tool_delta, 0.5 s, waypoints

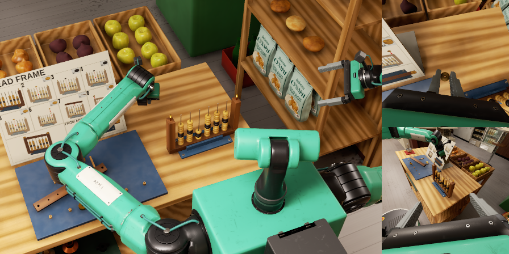R 426 1229 1245, -84 50 22, 11 -25 96, 110. L -132 1446 1382, 1 90 43, 100 0 -1, 20. Base. Camera 1588, 2 75 66, 100 -2 0

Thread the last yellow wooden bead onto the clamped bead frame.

R500500500500500500500 L566577448488501527497 B500500499
